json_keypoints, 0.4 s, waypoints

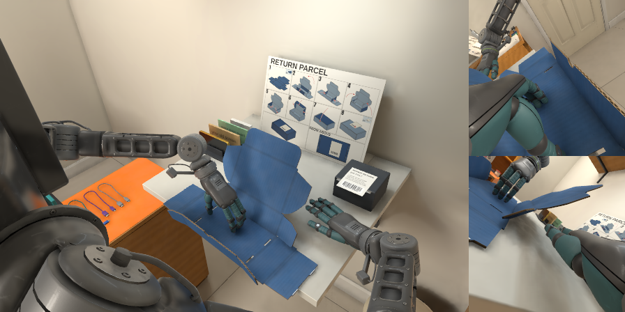R 607 -207 809, 23 41 -88, 23 86 46, 29, tips 56 104 74, 27 143 97, 4 153 102, -18 145 98. L 460 54 838, -1 1 -100, 2 100 1, 83, tips 15 2 124, 21 -95 125, 4 -95 125, -13 -96 122. Base. Camera 30 -448 1525, 58 57 -58, 66 -74 -8
{"right": {"points": [579.6, -256.0, 915.0, 600.8, -228.0, 797.6, 612.3, -185.6, 820.2], "thumb": [55.9, 103.8, 74.0], "index": [26.7, 143.4, 96.7], "middle": [3.9, 153.2, 102.1], "ring": [-17.6, 144.6, 97.6]}, "left": {"points": [461.1, 53.5, 957.5, 461.3, 105.7, 837.9, 458.9, 3.2, 837.1], "thumb": [15.1, 2.2, 124.5], "index": [21.2, -95.3, 125.4], "middle": [4.1, -95.4, 124.9], "ring": [-12.5, -95.7, 121.9]}, "base": [0.0, 0.0, 0.000]}

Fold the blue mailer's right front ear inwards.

{"right": {"points": [519.6, -309.6, 942.5, 544.9, -285.8, 825.0, 563.3, -245.5, 847.7], "thumb": [55.9, 103.9, 73.9], "index": [26.5, 143.4, 96.4], "middle": [4.0, 152.8, 102.3], "ring": [-17.5, 144.7, 97.5]}, "left": {"points": [459.3, 54.0, 936.9, 460.8, 107.1, 817.5, 457.5, 3.8, 816.3], "thumb": [15.3, 1.3, 124.5], "index": [21.2, -95.6, 125.3], "middle": [3.5, -97.1, 126.1], "ring": [-12.5, -95.9, 121.9]}, "base": [-0.1, 0.0, 0.000]}
